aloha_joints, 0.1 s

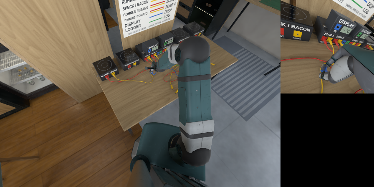R joints -23 45 105 -9 21, 606 262 856, -2 22 -97, 99 12 0, 4, tips 15 33 125, 16 60 126, 6 45 63. Torso joints 646. Base. Head 16 62. Camera 2 190 1579, 45 13 -88, 27 -96 0
[-0.404, 0.790, 1.824, -0.155, 0.361, 0.05, 0.015, 0.033, 0.125, 0.016, 0.060, 0.126, 0.006, 0.045, 0.063, 0.646, 0.000, 0.000, 0.000, 0.272, 1.083]

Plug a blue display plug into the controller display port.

[-0.438, 0.807, 1.827, -0.159, 0.281, 0.00, 0.016, 0.044, 0.122, 0.018, 0.049, 0.123, 0.006, 0.045, 0.063, 0.646, 0.000, 0.000, 0.000, 0.272, 1.083]
